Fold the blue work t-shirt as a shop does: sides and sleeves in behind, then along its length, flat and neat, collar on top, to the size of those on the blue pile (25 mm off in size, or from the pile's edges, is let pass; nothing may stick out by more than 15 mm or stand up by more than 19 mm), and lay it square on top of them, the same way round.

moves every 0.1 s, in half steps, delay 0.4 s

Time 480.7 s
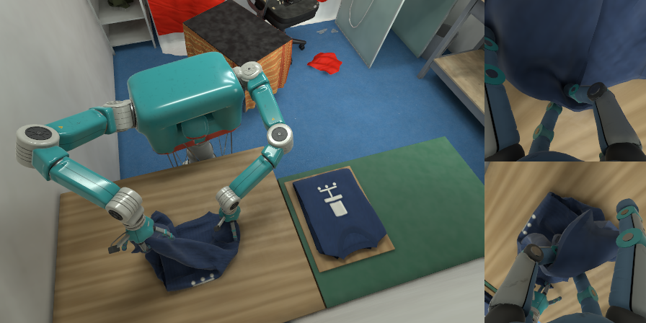C560 R427721303506597477481524595001t500492622i577500622m500507626r425500622e362654351 L489778341501600500403500476000t500507621i590500614m500495625r410500614e536707393

L500504502
hold
Li496500502r502500501
Li495500502
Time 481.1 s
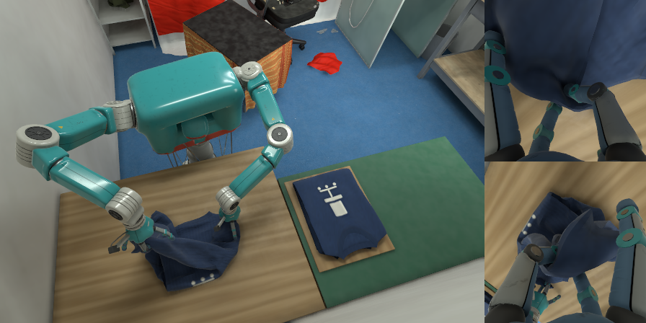C560 R427721303506597477481524595001t500492622i577500622m500507626r425500622e362654351 L489778341501600500403501476000t500507621i584500618m500495625r416500618e536707393

hold
Lr501500501
L503502504
Lr501500500
L500504502r498500499
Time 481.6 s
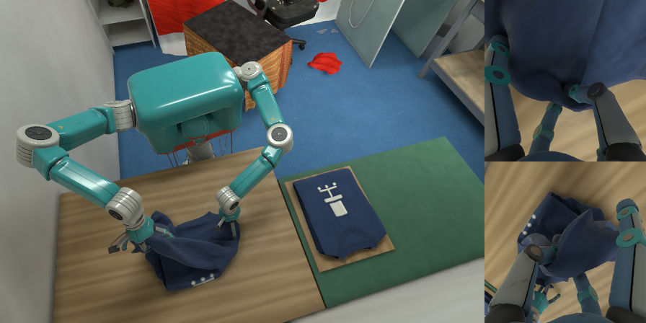C560 R427721303506597477481524595001t500492622i577500622m500507626r425500622e362654351 L489778341501600500403501476000t500507621i579500620m500495625r420500620e536707393

hold
Lr500500499
Lr498500499
Lr498500499
